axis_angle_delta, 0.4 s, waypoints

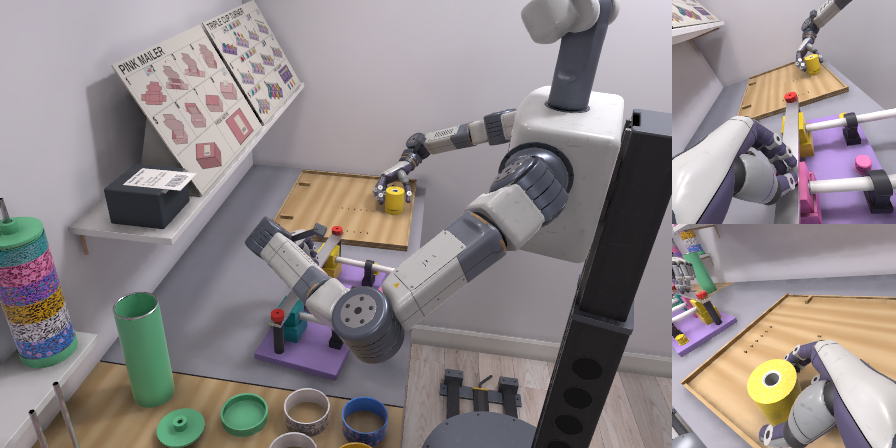R 505 -396 50, -38 66 -65, 86 51 0, 70, tips 15 4 124, 24 89 125, 6 90 126, -10 40 66, -21 40 59. L 513 152 124, -23 -30 -93, -42 89 -18, 3, tips 16 -38 124, 24 -56 126, 6 -56 125, -10 -41 66, -21 -39 59. Base. Camera 4 1099 861, 37 -78 -50, -90 -43 1

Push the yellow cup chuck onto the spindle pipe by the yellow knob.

right position: 0.2 0.1 -0.1; rotation: -0.55 0.83 -0.12 0.2; gripper: 6.1; thumb: 0.0 0.5 0.0; index: 0.0 -0.5 0.0; middle: 0.0 -0.5 0.0; ring: 0.0 0.0 0.0; little: 0.0 0.0 0.0
left position: -0.2 0.2 -1.8; rotation: 0.48 0.87 -0.12 1.0; gripper: 1.5; thumb: -0.8 1.1 0.3; index: 0.0 0.0 0.0; middle: 0.0 -0.1 0.1; ring: 0.0 0.0 0.0; little: 0.1 0.0 0.0
base: 0.0 0.0 0.0
